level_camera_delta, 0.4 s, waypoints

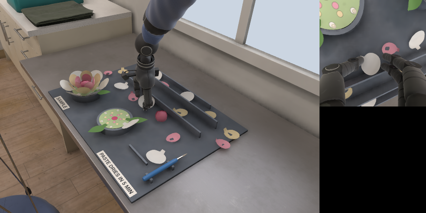R -47 595 849, -6 97 22, -28 -23 93, 48, tips 0 -36 176, 15 35 178, -15 35 178. Base. Camera 634, 2 60 80, 100 -3 0

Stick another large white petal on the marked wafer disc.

R505504493496500499492t500503500i500496500m500495500 B500500501
